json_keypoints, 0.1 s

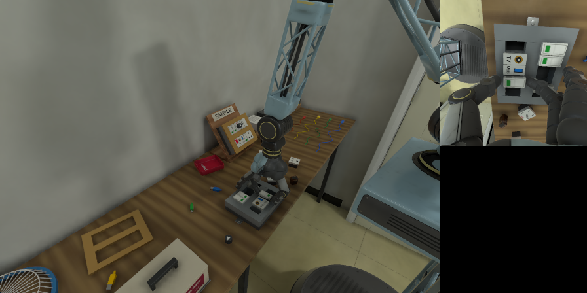R 436 211 871, 0 0 -100, 98 19 0, 50, tips 0 -38 176, 30 104 172, 0 36 178, -30 105 171. Camera 87 687 1431, 67 -52 -53, -62 -79 -2
{"arm": {"points": [436.2, 211.1, 991.3, 401.3, 204.3, 871.5, 470.2, 217.7, 871.2], "thumb": [0.0, -37.8, 175.8], "index": [30.3, 104.1, 172.0], "middle": [0.0, 35.7, 178.0], "ring": [-30.3, 105.3, 171.5]}}

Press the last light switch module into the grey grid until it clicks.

{"arm": {"points": [436.2, 211.3, 998.2, 401.0, 204.4, 878.3, 470.6, 217.9, 878.0], "thumb": [0.0, -37.7, 175.8], "index": [30.3, 119.8, 161.1], "middle": [0.0, 36.0, 177.9], "ring": [-30.3, 119.0, 161.6]}}
